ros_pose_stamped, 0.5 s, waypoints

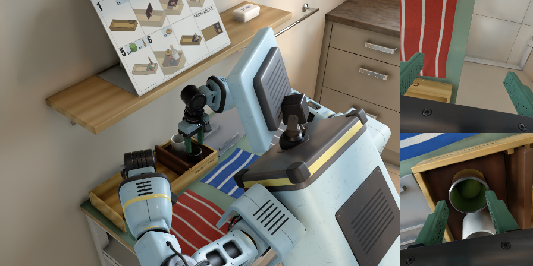R 550 14 101, 4 1 -100, 1 100 1, 52. L 328 407 193, 0 0 -100, 0 100 0, 110. Base. Camera -299 819 1052, 57 -56 -61, -72 -69 -4
right_pose: {position: {x: 0.5502, y: 0.0135, z: 0.1011}, orientation: {x: 0.005, y: 1.000, z: 0.004, w: 0.018}}
right_gripper: {position: 0.0521}
left_pose: {position: {x: 0.3283, y: 0.4070, z: 0.1933}, orientation: {x: 0.000, y: -1.000, z: 0.000, w: 0.000}}
left_gripper: {position: 0.1100}
base: {forward: 0.0000, left: 0.0000, turn_left: 0.000}

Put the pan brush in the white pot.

right_pose: {position: {x: 0.5645, y: -0.1490, z: 0.1268}, orientation: {x: 0.004, y: 0.983, z: 0.003, w: 0.186}}
right_gripper: {position: 0.0551}
left_pose: {position: {x: 0.3282, y: 0.4068, z: 0.1937}, orientation: {x: 0.000, y: -1.000, z: 0.000, w: 0.000}}
